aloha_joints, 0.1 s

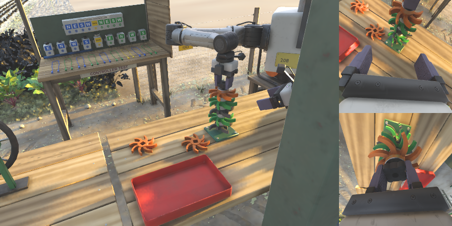R joints 101 65 -92 132 -81 93 -96, 376 -269 1054, 0 0 -100, 28 96 0, 41. L joints 89 27 -94 107 122 -33 139, 443 -84 1050, -17 -85 -50, -98 20 0, 94. Torso joints 311. Base. Camera 1286 -17 1491, -74 -43 -52, -46 88 -7
[1.548, 0.472, -1.635, 1.873, 2.138, -0.574, 2.420, 1.00, 1.766, 1.128, -1.600, 2.312, -1.410, 1.621, -1.669, 0.43, 0.311, 0.000, 0.000, 0.000]

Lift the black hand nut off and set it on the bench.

[1.548, 0.471, -1.635, 1.871, 2.138, -0.574, 2.420, 1.00, 1.738, 1.130, -1.557, 2.308, -1.407, 1.643, -2.160, 0.33, 0.311, 0.000, 0.000, 0.000]
